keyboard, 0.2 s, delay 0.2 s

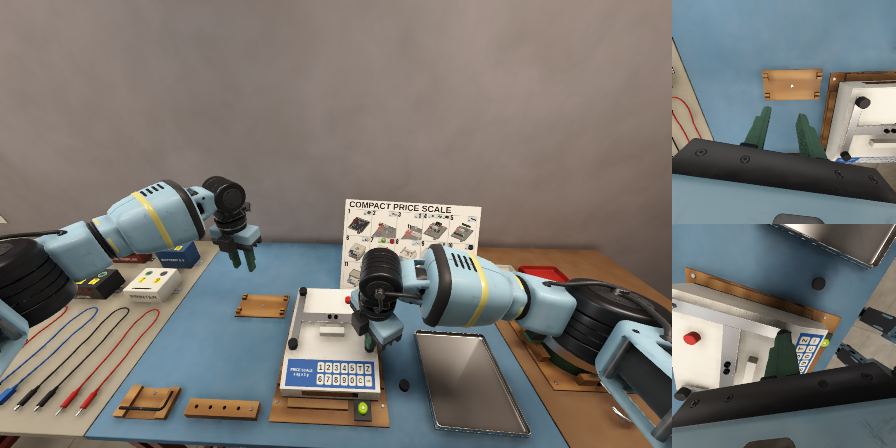R 76 491 277, 0 100 1, 47 0 -88, 0. L -248 426 452, 0 100 -1, 96 0 -29, 36. Base. Camera 603, 0 55 84, 100 0 0

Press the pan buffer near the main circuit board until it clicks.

-
